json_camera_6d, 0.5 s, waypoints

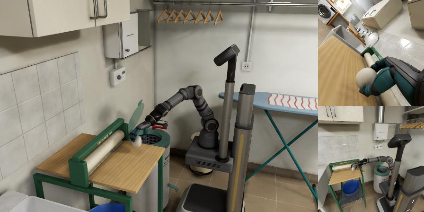R -114 184 1503, -33 94 6, -69 -20 -69, 44, tips 13 11 105, 18 67 106, 3 68 105. Camera 1683, 1 -93 -37
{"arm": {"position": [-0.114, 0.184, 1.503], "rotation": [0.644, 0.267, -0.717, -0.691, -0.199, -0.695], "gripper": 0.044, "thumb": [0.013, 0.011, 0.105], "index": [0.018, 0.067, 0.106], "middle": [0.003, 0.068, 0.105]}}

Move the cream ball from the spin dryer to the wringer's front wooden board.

{"arm": {"position": [-0.119, 0.225, 1.492], "rotation": [0.671, 0.276, -0.688, -0.659, -0.205, -0.724], "gripper": 0.029, "thumb": [0.013, 0.017, 0.104], "index": [0.018, 0.064, 0.105], "middle": [0.003, 0.066, 0.105]}}
